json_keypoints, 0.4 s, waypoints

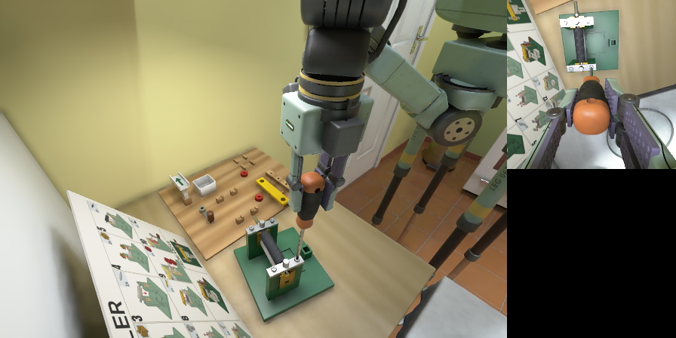R 747 199 285, 0 0 -100, -100 -5 0, 31. Base. Camera 895 415 532, -22 -75 -62, -96 29 -1
{"arm": {"points": [746.6, 198.7, 404.8, 772.5, 200.4, 284.9, 721.6, 198.0, 284.7]}, "base": [0.0, 0.0, 0.000]}

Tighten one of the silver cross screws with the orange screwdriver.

{"arm": {"points": [747.6, 200.7, 408.8, 757.4, 203.7, 288.8, 737.9, 198.6, 288.8]}, "base": [0.0, -0.2, 0.000]}
